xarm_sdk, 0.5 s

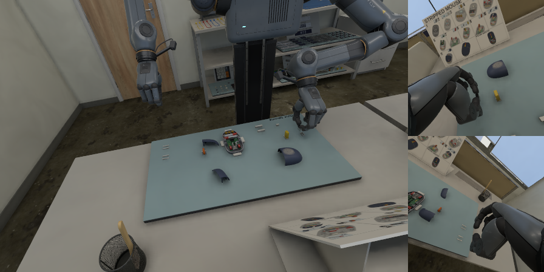R 400 -399 936, 0 0 -100, 100 0 0, 2, tips 17 33 108, 25 59 109, 6 44 75, -13 40 67. L 434 80 801, 8 -20 -98, -94 -35 0, 2, tips 17 -32 107, 25 -56 109, 6 -44 69, -13 -41 62. Base. Camera 992 -180 1259, -77 -11 -63, -3 99 -14
right.set_servo_cartesian([400.2, -398.8, 936.3, -179.9, -0.2, 89.8])
right.set_gripper_position(19)
right.move_thumb(16.9, 33.0, 107.7)
right.move_index(25.1, 59.5, 109.3)
right.move_middle(5.6, 43.7, 74.8)
right.move_ring(-13.1, 40.2, 66.5)
left.set_servo_cartesian([434.0, 79.6, 801.1, -179.7, -12.3, -69.6])
left.set_gripper_position(15)
left.move_thumb(17.4, -32.1, 107.2)
left.move_index(24.8, -56.5, 108.7)
left.move_middle(5.6, -44.1, 69.5)
left.move_ring(-13.2, -40.6, 61.6)
base.move(0.0, 0.0, 0.0)

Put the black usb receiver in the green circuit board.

right.set_servo_cartesian([400.7, -399.0, 936.2, -179.9, -0.2, 89.8])
right.set_gripper_position(22)
right.move_thumb(17.0, 32.9, 107.7)
right.move_index(24.5, 59.6, 109.2)
right.move_middle(5.6, 43.7, 74.0)
right.move_ring(-13.3, 39.8, 65.8)
left.set_servo_cartesian([449.5, -31.9, 826.2, -179.7, -12.1, -69.6])
left.set_gripper_position(0)
left.move_thumb(18.4, -35.7, 105.5)
left.move_index(24.8, -52.6, 106.8)
left.move_middle(5.6, -44.1, 64.7)
left.move_ring(-13.3, -41.6, 58.0)
